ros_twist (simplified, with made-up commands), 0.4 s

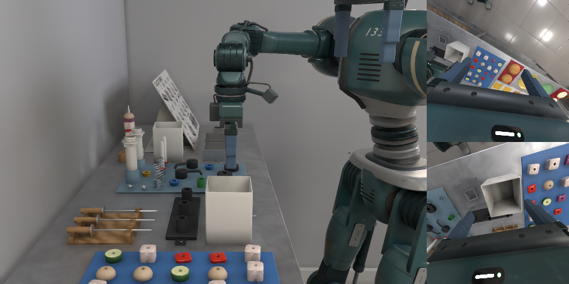R 483 88 1060, 0 -1 -100, 29 96 -1, 110. L 351 348 1294, 0 0 -100, 0 100 0, 110. Base. Camera 763 942 1341, -26 -93 -27, -96 27 0

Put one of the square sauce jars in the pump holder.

right_twist: {linear: {x: 0.013, y: 0.017, z: -0.017}, angular: {x: 0.00, y: 0.00, z: -0.02}}
right_gripper: {position: 0.110}
left_twist: {linear: {x: 0.000, y: 0.000, z: 0.000}, angular: {x: 0.00, y: 0.00, z: 0.00}}
left_gripper: {position: 0.110}
cmd_vel: {linear: {x: 0.000, y: 0.000}, angular: {z: 0.000}}
